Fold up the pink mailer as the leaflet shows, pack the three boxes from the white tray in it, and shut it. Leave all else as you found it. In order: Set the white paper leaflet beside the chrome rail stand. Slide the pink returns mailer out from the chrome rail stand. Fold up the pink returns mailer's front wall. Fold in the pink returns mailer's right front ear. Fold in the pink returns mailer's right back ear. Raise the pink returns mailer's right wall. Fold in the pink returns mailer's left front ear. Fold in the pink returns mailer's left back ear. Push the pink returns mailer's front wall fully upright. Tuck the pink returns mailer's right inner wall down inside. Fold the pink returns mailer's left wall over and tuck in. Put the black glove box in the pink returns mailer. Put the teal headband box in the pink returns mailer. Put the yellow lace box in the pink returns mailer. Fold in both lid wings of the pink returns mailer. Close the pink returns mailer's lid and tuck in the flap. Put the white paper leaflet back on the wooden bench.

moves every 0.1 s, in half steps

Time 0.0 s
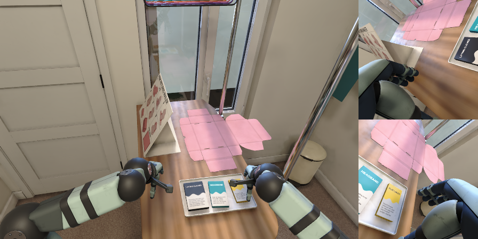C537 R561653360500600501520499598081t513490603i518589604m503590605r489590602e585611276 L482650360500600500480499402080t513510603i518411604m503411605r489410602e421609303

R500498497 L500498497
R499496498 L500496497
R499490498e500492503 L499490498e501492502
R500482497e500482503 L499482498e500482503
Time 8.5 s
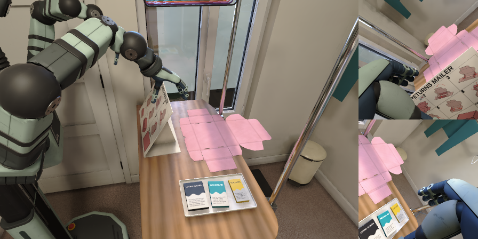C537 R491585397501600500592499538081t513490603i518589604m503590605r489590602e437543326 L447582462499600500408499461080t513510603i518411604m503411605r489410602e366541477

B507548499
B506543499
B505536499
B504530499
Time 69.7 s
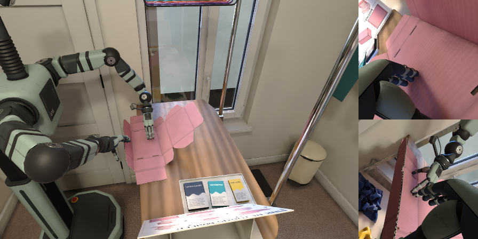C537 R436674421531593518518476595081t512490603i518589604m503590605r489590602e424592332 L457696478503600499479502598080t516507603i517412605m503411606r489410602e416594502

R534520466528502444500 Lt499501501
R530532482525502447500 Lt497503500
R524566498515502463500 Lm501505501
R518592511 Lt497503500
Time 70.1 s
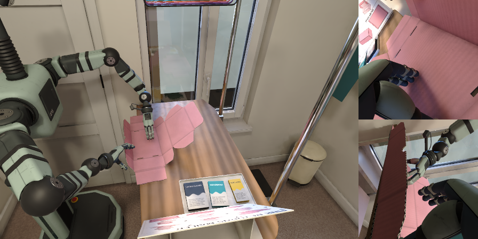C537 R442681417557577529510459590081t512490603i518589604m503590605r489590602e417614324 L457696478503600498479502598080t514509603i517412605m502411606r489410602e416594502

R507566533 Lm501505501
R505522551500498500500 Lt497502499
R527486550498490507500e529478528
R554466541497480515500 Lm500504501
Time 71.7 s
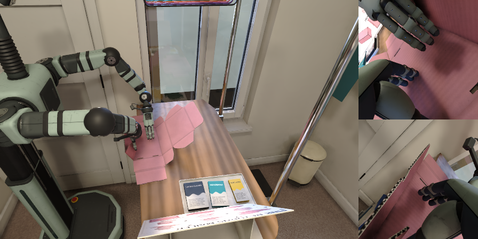C537 R443690453501600503483497599081t511489603i518589604m503590605r489590602e440596374 L457697479503600499479501598080t512508603i517412605m504409605r489410602e416593502

R497484487482500497500 Lt501496501
R530438461490504498500 Lt501497500m500507502
R548430451499518498500 Lt501498500
R550448451503534500500t501500500 Lm499508502
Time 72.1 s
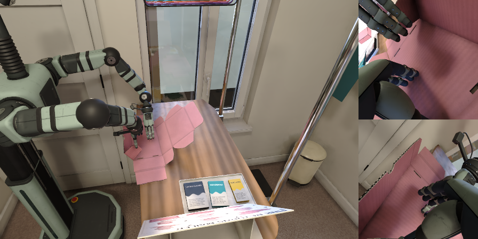C537 R448681447502600497489503599081t512490604i518589604m503590605r489590602e438587372 L457697479503600499479501598080t513508603i517412605m504409605r489410602e416593502

R553464457503542500500
R554470461504544499500t500499500
R555478463504544499500e490500458 Lm500508502
R557486464503544500500e493506464
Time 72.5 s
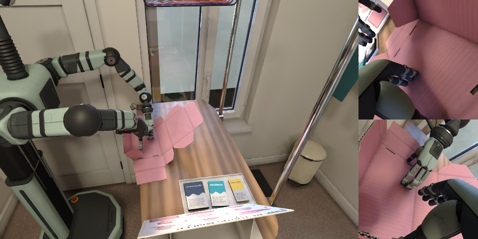C537 R461674437501600500525500597081t513489603i518589604m503590605r489590602e436584361 L457697479503600499479502598080t513508603i517412605m503410605r489410602e416594502

R558494463503544500500
R561500463502544499500
R564502461502546499500
R565502462503546497500
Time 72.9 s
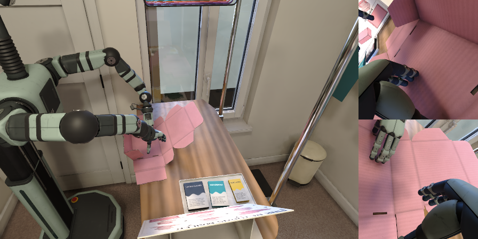C537 R475673429502600501555498583081t513490603i518589604m503590605r489590602e435585356 L457697478503600499479502598080t513508603i517412605m503410605r489410602e416594502

R562506465502546496500
R556508470500546497500 Lm500508503
R543508479502546499500
R532512485502544499500
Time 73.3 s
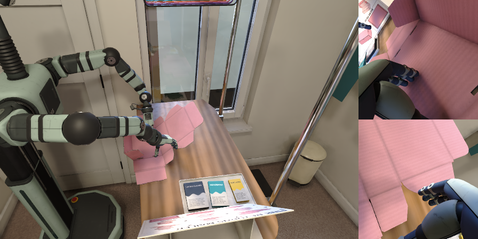C537 R486675423504600502580496559081t513490603i518589604m503590605r489590602e436587357 L457696478503600499479502598080t513508603i517412605m503410606r489410602e416594502

R522532495500530500500
R513554500498516501500e515540527
R508566501497508503500e512546524
R503562500497506503500e511546522 Lt501499500m500507501
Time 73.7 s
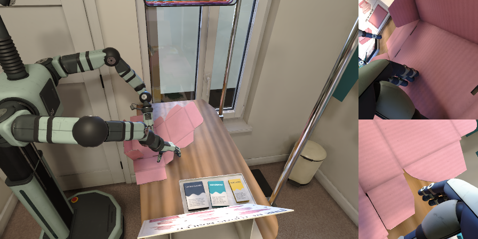C537 R489687423502600501587498549081t513490603i518589604m503590605r489590602e438594362 L457696478503600498479502598080t513508603i517412605m503410606r489410602e416594502

R484542490498502501500
R464518483500496500500
R453498482500492500500
R449490486498490501500i501496502
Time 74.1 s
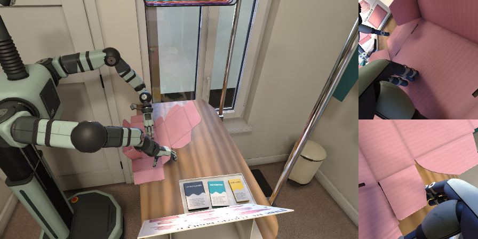C537 R483689420503600501586497551081t513490603i516595602m503590605r489590602e437596358 L457696478502600499479502598080t513508603i517412605m505411605r489410602e416594502

R448484492500490503500i502493503
R446480499498488504500i502491504 Lm498506502
R440480520497476503500i503491504 Lm497506502
R440482541498464501500
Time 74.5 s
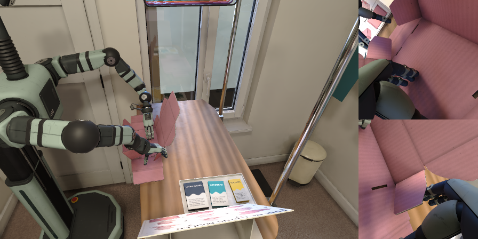C537 R473685420502600501581498559081t513490603i517588605m503590605r489590602e435591354 L457696478502600499480502598080t513508603i517412605m505411605r489410602e416594502

R456492556498454501500 Lm497505502
R477506559498448501500 Lm497505502
R494520558500446500500i501501500e513520534 Lm497505502
R505530551500452500500i501503499e516534539
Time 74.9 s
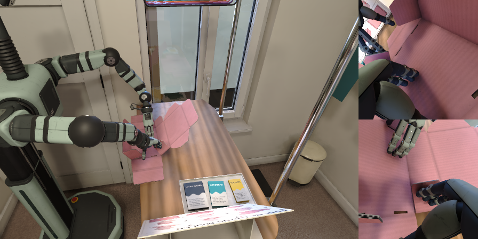C537 R467686432502600500555499584081t513490603i518584606m503590605r489590602e437592359 L457696478502600499480502598080t513507603i517412605m504411605r489410602e416594502

R513532539500460500500i501503499 Lt502499501
R515522524500470500500i500503499 Lm496505502
R515480493500484500500i499504499
R511436467500494500500
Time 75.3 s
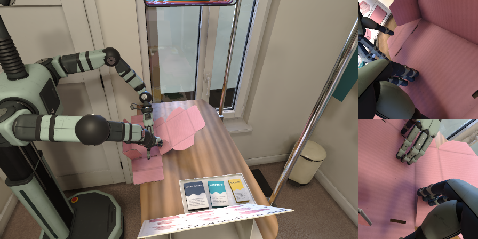C537 R470686435502600500534499594081t513490603i518588605m503590605r490590602e439595364 L457696478502600499480502598080t513507603i517412605m504411606r489410602e416594502

R502424459496494501500 Lt502499500m496504501
R487434464493490504500
R474446473491486505500
R465456478490488504500 Lm496503501
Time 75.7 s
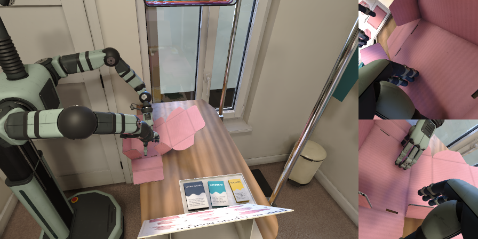C537 R466673428500600495527505596081t513490603i518589604m503590605r490590602e434583357 L457696478502600499480502598080t513507603i517412605m504411605r489410602e416594502

R475476487494492502500
R492492497 Lm496503502
R500500500
hold
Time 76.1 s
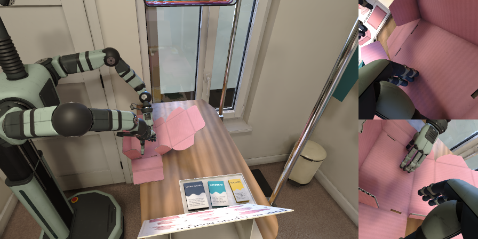C537 R464671426500600494524506597081t513490603i518589604m503590605r490590602e433579356 L457696478502600499480502598080t513507603i517412605m503411605r489410602e416594502

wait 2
R503500500 Lm497503501
hold
Lm497502501
hold
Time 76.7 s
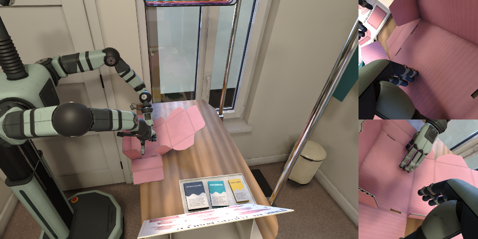C537 R464671426500600494524506597081t513490603i518589604m503590605r490590602e433579356 L457696478502600499480502598080t513507603i517412605m503411605r489410602e416594502

hold
hold
hold
hold
hold
hold
Lm496501501
hold
hold
hold
hold
Lt503500500
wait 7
R468498457506488482500t500505501i500497501m500499500r500499500e475502437
R434494414510476462500t500508501i500493501m500496500r500496500e443506375 Lm496501502
R418494399513472457500i500493501m500495500r500495500
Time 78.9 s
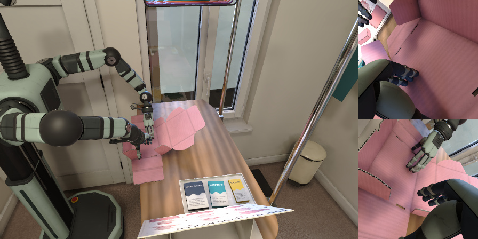C537 R460671420509600496519502598081t513492604i518588605m503589605r490590602e427580342 L457696479502600499480501598080t515507603i517412605m502410605r489410602e416593501

R420502408513472457500i500495500m500495500r500495500 Lt500500501m498502502
R421526418510482460500m500495500r500495500
R425550425508492464500t500502500m500500499 Lt499499500
R438570443508498467500t500500501m500497500 Lm500501501
